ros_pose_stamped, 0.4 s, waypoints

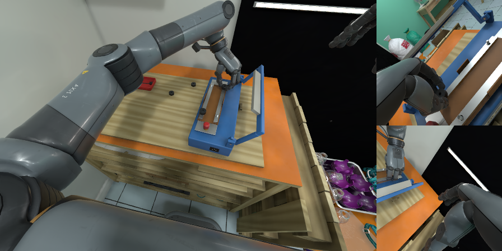R 523 -303 320, 0 0 -100, 97 26 0, 96, tips 17 -13 122, 29 106 123, 6 107 125, -18 107 121. L 630 -38 113, 0 -1 -100, 39 92 -1, 16, tips 18 -30 123, 25 -63 125, 6 -61 124, -13 -42 57. Base. Camera 124 15 481, 59 12 -80, 19 -98 0
right_pose: {position: {x: 0.5228, y: -0.3029, z: 0.3201}, orientation: {x: 0.609, y: 0.793, z: -0.002, w: 0.000}}
right_gripper: {position: 0.0960}
right_thumb: {thumb_x: 0.0169, thumb_y: -0.0128, thumb_z: 0.1219}
right_index: {index_x: 0.0291, index_y: 0.1060, index_z: 0.1235}
right_middle: {middle_x: 0.0056, middle_y: 0.1070, middle_z: 0.1246}
right_ring: {ring_x: -0.0180, ring_y: 0.1069, ring_z: 0.1211}
left_pose: {position: {x: 0.6303, y: -0.0377, z: 0.1126}, orientation: {x: -0.199, y: -0.980, z: 0.005, w: 0.001}}
left_gripper: {position: 0.0156}
left_thumb: {thumb_x: 0.0177, thumb_y: -0.0302, thumb_z: 0.1235}
left_index: {index_x: 0.0250, index_y: -0.0632, index_z: 0.1247}
left_middle: {middle_x: 0.0056, middle_y: -0.0613, middle_z: 0.1242}
left_ring: {ring_x: -0.0135, ring_y: -0.0423, ring_z: 0.0567}
base: {forward: 0.0000, left: 0.0000, turn_left: 0.000}

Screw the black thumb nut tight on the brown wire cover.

right_pose: {position: {x: 0.5223, y: -0.3034, z: 0.3201}, orientation: {x: 0.609, y: 0.793, z: -0.002, w: 0.000}}
right_thumb: {thumb_x: 0.0168, thumb_y: -0.0127, thumb_z: 0.1219}
right_index: {index_x: 0.0291, index_y: 0.1059, index_z: 0.1235}
right_ring: {ring_x: -0.0180, ring_y: 0.1068, ring_z: 0.1211}
left_pose: {position: {x: 0.6306, y: -0.0377, z: 0.1134}, orientation: {x: -0.189, y: -0.982, z: -0.002, w: -0.001}}
left_gripper: {position: 0.0162}
left_thumb: {thumb_x: 0.0176, thumb_y: -0.0290, thumb_z: 0.1235}
left_index: {index_x: 0.0250, index_y: -0.0643, index_z: 0.1248}
left_middle: {middle_x: 0.0056, middle_y: -0.0625, middle_z: 0.1243}
left_ring: {ring_x: -0.0133, ring_y: -0.0415, ring_z: 0.0571}
